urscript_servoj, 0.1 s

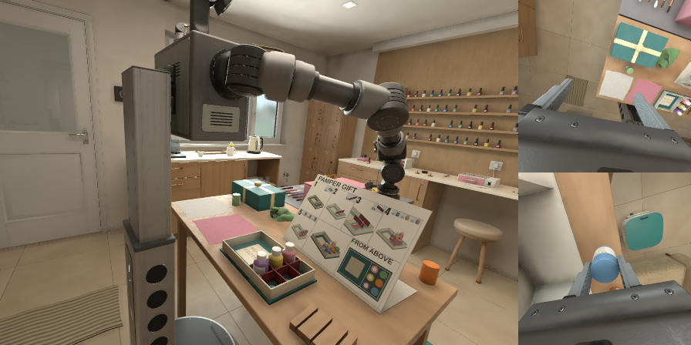R joints 83 36 -122 61 -55 12 33, 591 -430 115, 1 0 -100, 100 -6 1, 44. L joints -19 138 24 112 -67 40 139, 429 428 528, 0 0 -100, 0 -100 0, 110. Torso joints 914. Base. Camera -277 -771 466, 61 76 -22, 79 -61 8
servoj([1.4496, 0.6289, -2.1324, 1.0581, -0.9537, 0.2027, 0.5813]) # right
rq_move(153) # right
servoj([-0.3251, 2.4079, 0.4226, 1.9593, -1.1766, 0.6944, 2.4261]) # left
rq_move(0) # left
set_torso([0.914])
set_base([0.000, 0.000, 0.0000])

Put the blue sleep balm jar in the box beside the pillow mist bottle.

servoj([1.5309, 0.6675, -2.1136, 1.1427, -1.0287, 0.1956, 0.5965]) # right
rq_move(171) # right
set_base([0.000, 0.000, -0.0001])
